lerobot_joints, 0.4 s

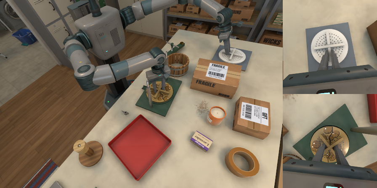R joints 97 19 -95 90 -84 88 -82, 632 -38 39, 0 0 -100, -46 -89 0, 40. L joints 109 51 -122 70 95 -59 31, 778 530 38, 36 8 -93, 22 -98 0, 12. Torso joints 607. Base. Camera 1027 -435 731, -52 34 -78, 68 71 -14
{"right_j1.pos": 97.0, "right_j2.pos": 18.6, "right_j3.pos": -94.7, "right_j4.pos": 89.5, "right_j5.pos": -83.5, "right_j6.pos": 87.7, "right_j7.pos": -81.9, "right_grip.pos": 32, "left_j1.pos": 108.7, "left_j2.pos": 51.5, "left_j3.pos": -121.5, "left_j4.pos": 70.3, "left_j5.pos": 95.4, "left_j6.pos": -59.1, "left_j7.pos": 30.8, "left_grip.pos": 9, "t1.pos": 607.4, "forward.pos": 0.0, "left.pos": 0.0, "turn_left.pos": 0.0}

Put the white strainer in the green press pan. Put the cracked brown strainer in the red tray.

{"right_j1.pos": 100.7, "right_j2.pos": 18.5, "right_j3.pos": -92.4, "right_j4.pos": 88.4, "right_j5.pos": -80.1, "right_j6.pos": 91.3, "right_j7.pos": -82.7, "right_grip.pos": 0, "left_j1.pos": 112.7, "left_j2.pos": 51.3, "left_j3.pos": -119.5, "left_j4.pos": 69.4, "left_j5.pos": 96.5, "left_j6.pos": -64.8, "left_j7.pos": 29.1, "left_grip.pos": 0, "t1.pos": 607.7, "forward.pos": 0.0, "left.pos": 0.0, "turn_left.pos": 0.0}
